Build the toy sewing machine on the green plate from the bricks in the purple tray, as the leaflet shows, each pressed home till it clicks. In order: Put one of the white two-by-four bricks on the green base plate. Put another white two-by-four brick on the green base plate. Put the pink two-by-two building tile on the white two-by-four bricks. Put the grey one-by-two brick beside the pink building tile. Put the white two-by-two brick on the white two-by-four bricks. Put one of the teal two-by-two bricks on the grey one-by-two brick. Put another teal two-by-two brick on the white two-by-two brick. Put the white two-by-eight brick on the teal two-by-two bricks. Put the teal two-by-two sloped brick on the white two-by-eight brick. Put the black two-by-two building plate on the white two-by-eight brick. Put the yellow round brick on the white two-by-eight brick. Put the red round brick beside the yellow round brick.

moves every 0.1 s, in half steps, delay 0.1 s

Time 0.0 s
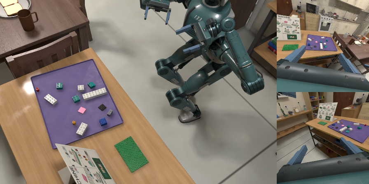C555 R538758547484533407402489513110e529798641 L558722473409536480478498598110e646749438

hold
R500494500 L500494500
R500482500e500482500 L500482500e500482500
R500468500e502466502 L500468500e498468498
R500456500e500456500 L500456500e502456500
R500448500e493448495 L500448500e507444505
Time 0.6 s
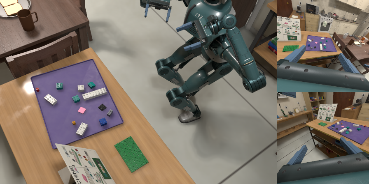C555 R538753547483533407402489513110e528794641 L558717473409536480478498598110e646745438

R500452500e495454495 L500452500e506452503
R500460500e500460498 L500460500e502460500
R500460500e502460500 L500460500e500460500
R500460500e502460502 L500460500e496460497
R500464500e503464504 L500464500e492466497
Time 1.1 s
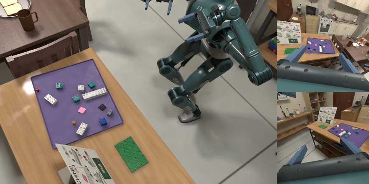C555 R538740547484533407402489513110e528782640 L558704473409536480478498598110e647732439

R500476500e507474507 L500476500e489478494
hold
hold
hold
L500498500
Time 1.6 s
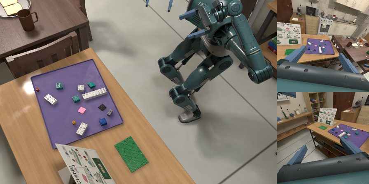C555 R538736547484534407402489513110e529776641 L558700473409536480478498598110e645727438

hold
B500500501
B502499505
B506496513
B510494522
B514492531
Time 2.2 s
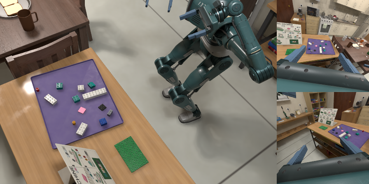C555 R537736545485533407401489512110e526776640 L559700472409536478476498597110e647727439

B518491538
B521489545
B523487552
B526486559
B529485564
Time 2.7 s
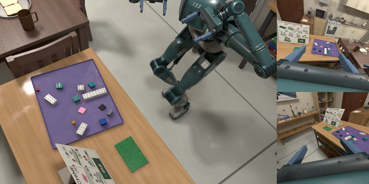C555 R531736535500533406401489496110e505776627 L564700466414536465462498592110e655727447

B532484569
B534483573
B535482576
B536481579
B537481580
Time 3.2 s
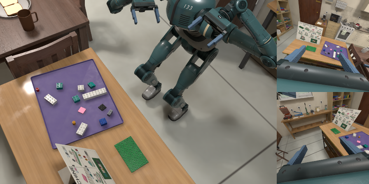C555 R524736515525533409405489470110e475776597 L574700457426536443438498579110e667727464

B537482581
B537482581
B537482580
B536482578
B534482575
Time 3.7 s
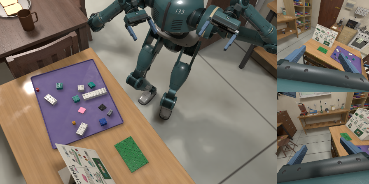C555 R522736491552533421419489442110e451776554 L588700452447536423417498556110e675727486

B532483572
B530484568
B528485562
B526486556
B523488550
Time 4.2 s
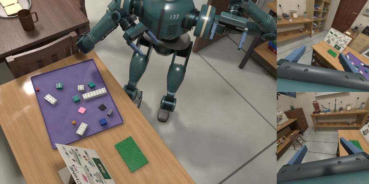C555 R527736471571533438437489423110e442776512 L601700450470536412405498532110e676727507

B519490543
B516491535
B512493527
B509495519
B505497511
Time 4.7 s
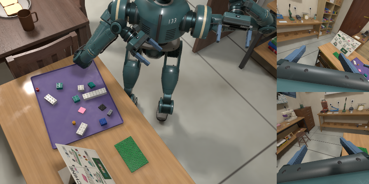C555 R532736460580533449450489414110e442776487 L608700451484536408401498517110e674727518

hold
hold
hold
hold
hold
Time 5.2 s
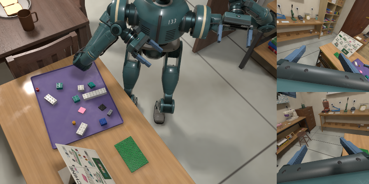C555 R533736459580533451452489413110e442776484 L609700451485536408401498515110e673727520

R499504494502502500500
R495514477508508501500e492494503
R488530452518518500500e481488508
R476548424526530501500e472482510
R459570400534544503500e466480514
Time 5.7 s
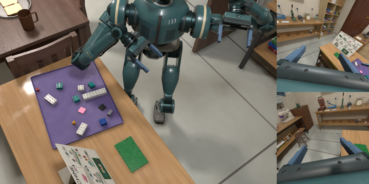C555 R531741451575539447443497418110e440775485 L609700451485536408401498515110e673727520

R437592383538554503500e459472519
R408612373536564503500e452468526
R374628374531572506500e451466532
R342634386527578508500e451464536
R315632407521578511500e455464538
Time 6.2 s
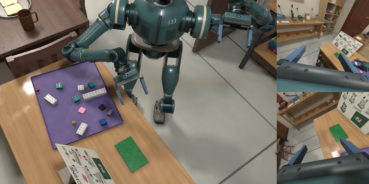C555 R507770419536561430408514464110e429767491 L609700451485536408401498515110e673727520

R299622431515574512500e458468539
R300604457508568513500e465472538
R315582479504558515500e471474532
R344560493500546514500e478480527
R385540503499532510500e483486524
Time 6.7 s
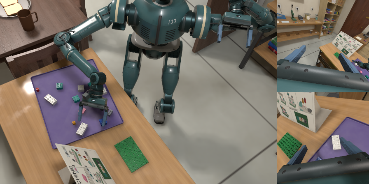C555 R455798405483569430404504526110e418759501 L609700451485536408401498515110e673727520

R435522505499518506500e490490513
R475508503
hold
R500500500
hold
R502502500500500500460
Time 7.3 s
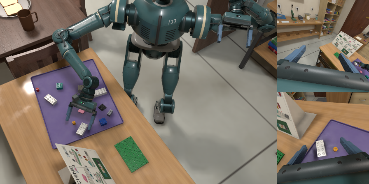C555 R443803405473568432407500537110e416757504 L609700451485536408401498515110e673727520

R504506497500500500460
R509510493500500500460
R511514493500498500460
R511514493502498500463
R509512493
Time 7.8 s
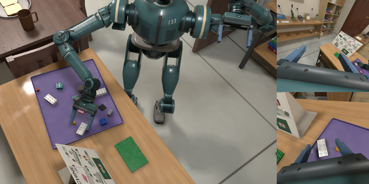C555 R445805404473568432407500536076e417758503 L609700451485536408401498515110e673727520

R509514493500498500500
R506518497
R502520498
R500520500
R500516500
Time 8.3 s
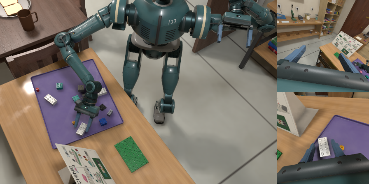C555 R446810403474568432407500536052e418760501 L609700451485536408401498515110e673727520

R500510500
hold
hold
R500500500500500500460
R500500500500500500460
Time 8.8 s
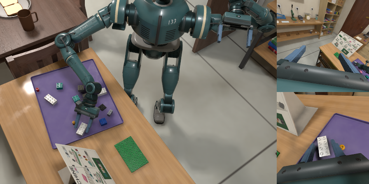C555 R446811403474568432407500536052e419761501 L609700451485536408401498515110e673727520

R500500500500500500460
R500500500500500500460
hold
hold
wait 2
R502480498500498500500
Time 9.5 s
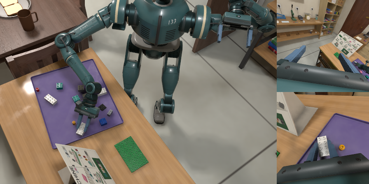C555 R446811403474568432407500536030e419761501 L609700451485536408401498515110e673727520

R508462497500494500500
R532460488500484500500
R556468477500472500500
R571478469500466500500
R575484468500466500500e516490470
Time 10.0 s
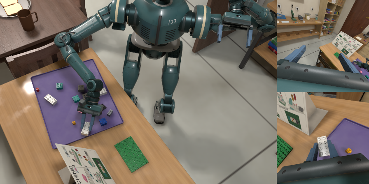C555 R455803399485568428402500521031e419759500 L609700451485536408401498515110e673727520

R577490470500466500500
R579490470498466500500
R579494470500464500500
R576494472500464500500
R576496472500466500500
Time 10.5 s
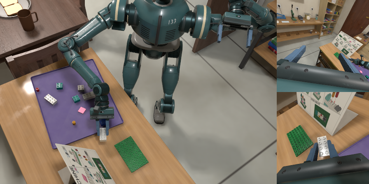C555 R476801391509569428401500487030e425758491 L609700451486536408401498515110e673727520

R578498472500466500500
R578502472500466498500e535492462
R576506474500466498500e540492461
R572508475498466500500e541498465
R563514478498470500500
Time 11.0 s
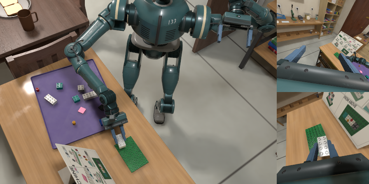C555 R498802383532569435410500456030e434757480 L609700451486536408401498515110e673727520

R542524485500480500500
R519530494500490500500
R504520499500496500500
hold
hold
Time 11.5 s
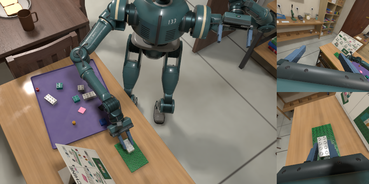C555 R505807381540568439417500445030e442759476 L609700451485536408401498515110e673727520

R498508502
R496514501500498502500
R496514499
R498508500
R500506500
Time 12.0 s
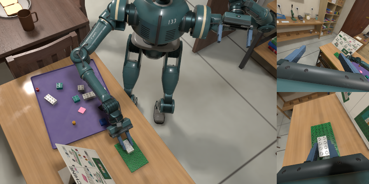C555 R505809381540569440417499444030e442760476 L609700451485536408401498515110e673727520

R500508500
R500512500
R500516500502500500500
R500522500504500503500
R500528500506500503500
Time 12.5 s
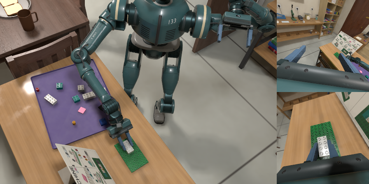C555 R505810381541568439417500444030e442761476 L609700451485536408401498515110e673727520

R500534500506500503500
R500538502506500503500
hold
R500532502
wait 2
R500518502504500503500
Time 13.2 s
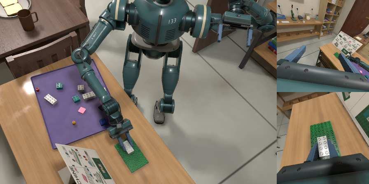C555 R505811381540569439417499444030e443761476 L609700452485536408401498515110e673727520

R500504500500500500511
R500502500
hold
R502498500
R502494500
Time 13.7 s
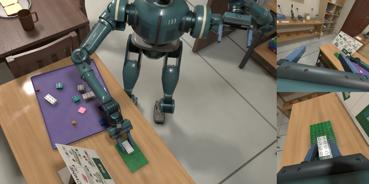C555 R505811381540569439417500444041e442761476 L609700451485536408401498515110e673727520

R502480500
R500466500
R500474500
R500490500
hold
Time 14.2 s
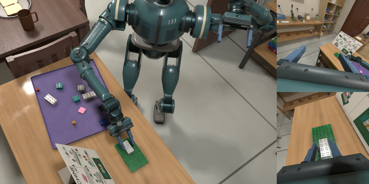C555 R505806381540569439417499444041e442759476 L609700451485536408401498515110e673727520

hold
R500500500500500500472
hold
hold
R500498500
hold
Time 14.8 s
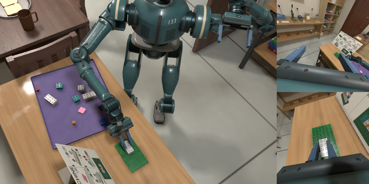C555 R505806381540569439417499444020e442759476 L609700451485536408401498515110e673727520

hold
R500502500
R500508500
R500514500
R498520500502500500500
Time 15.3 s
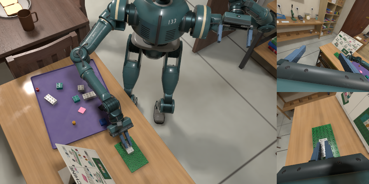C555 R505807381540569440417500444013e442759476 L609700451485536408401498515110e673727520

R498524502504500503500
R497532504505500505500
R497544506507500505500
R497546506
R497546506510500503500
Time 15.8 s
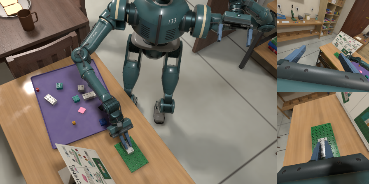C555 R505808380540569439417499444013e443760476 L610699452485536408401498515110e673727520

hold
hold
R499522504504500503500
R500500502500500500539
R495478505
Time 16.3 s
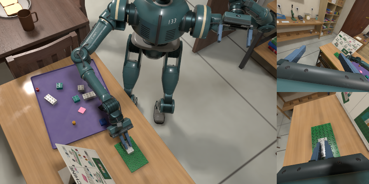C555 R505808381540568439417499444013e442760476 L610700451485536408401498515110e673727520

R484458512502498500500
R454458528500496500500e452472526
R425476546500492500500
R410486555500490500500
R409490559500490500500
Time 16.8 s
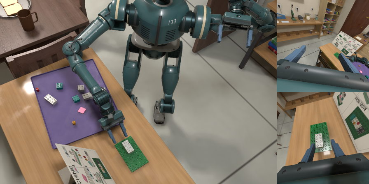C555 R493800388543569441419499441052e432756482 L609700451485536408401498515110e673727520

R409494559502492500500
R407496558502492500500
R407498560500490500500
R407496560500490500500
R407498558502490500500
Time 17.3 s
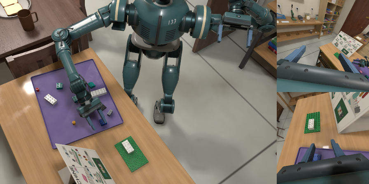C555 R468799404547569445424500435052e416754502 L609700451485536408401498515110e673727520

R407500558502490500500
R407500558500492500500
R407500558500492500500
R408502556500490502500
R408502556500490502500
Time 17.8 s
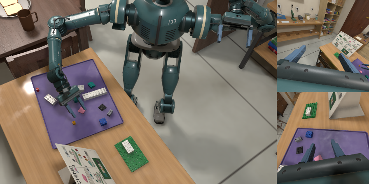C555 R442798421551569450430500429052e408750521 L609700451485536408401498515110e673727520

R407502558500492500500
R409504559502492500500
R409506559502490500500
R410506557500490500500
R410508557500492500500
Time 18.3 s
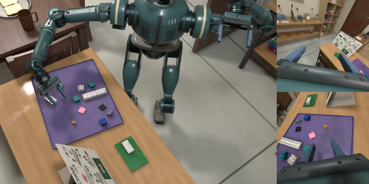C555 R416799437555570455436500423052e406746532 L609700451485536408401498515110e673727520

R418512552500492502500
R441520536
R467524522502496500500
R487518510502498500500
R496506501
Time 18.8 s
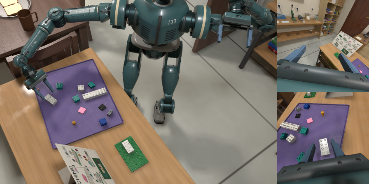C555 R400803447558570458441500419052e406747533 L609700451485536408401498515110e673727520

hold
hold
R509516495
R513532490e503504492
R511536493e502504488
R502530498
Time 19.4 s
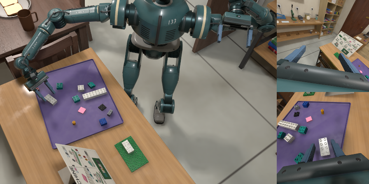C555 R402807446557570458441500420052e406748532 L609700451485536408401498515110e673727520

R500518500
hold
hold
R500500500500500500460
R500500500500500500460
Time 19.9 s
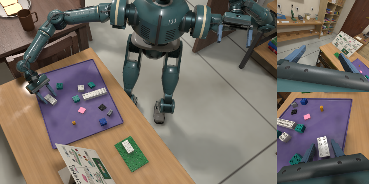C555 R402811446557570458441500420052e406749530 L609700451485536408401498515110e673727520

R500500500500500500460
R500500500500500500461
hold
hold
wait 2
R504480497
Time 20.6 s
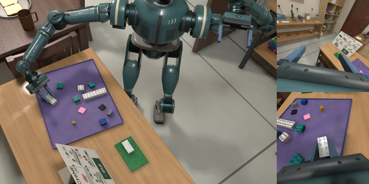C555 R402811446557570458441500420030e406749530 L609700451485536408401498515110e673727520

R513462492500502500500
R540460473500504500500
R567470452500506500500
R581482440500506500500
R585486439500508498500
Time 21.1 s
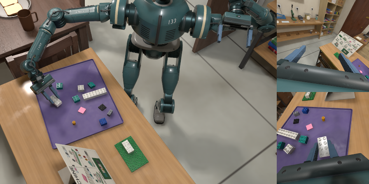C555 R413803438556570456438500422030e406747532 L609700451485536408401498515110e673727520

R585486441500508498500
R585488441500508500500
R587490439500508500500
R585492439498508500500
R585494439500506500500
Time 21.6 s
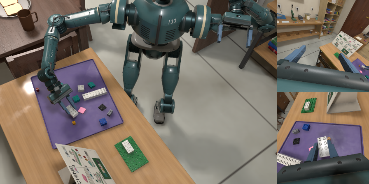C555 R436800421553570452432500426030e408750523 L609700451486536408401498515110e673727520

R585494439500506500500
R585494441500508500500e520502442
R585494441500508500500
R585494439498508500500
R585498439500508498500
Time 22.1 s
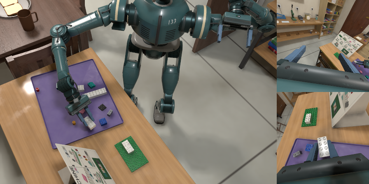C555 R460799404549570448428500431030e413752507 L609700451486536408401498515110e673727520

R585498441500508498500
R585498441500508500500
R585498441500508500500
R585500439500508500500
R585502441498508500500
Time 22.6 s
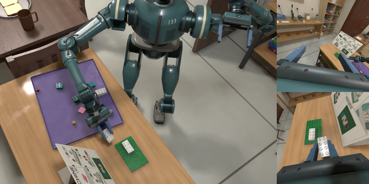C555 R483798388546570445423501436030e426754488 L609700451486536408401498515110e673727520

R587502441498508500500
R585504441500508500500
R585508441500508500500
R580514442500506500500
R571522449500506500500
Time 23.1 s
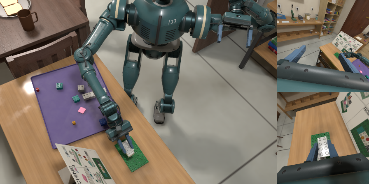C555 R507800371542570442419501442030e447754471 L609700451486536408401498515110e673727520

R542534469
R514540488
R498526498498502500500
R500510500
hold
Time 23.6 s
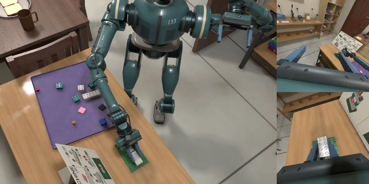C555 R515807365541569440417500444030e462758466 L609700451486536408401498515110e673727520

hold
R495504507502500500500
R492508513
R493510509
R496508503
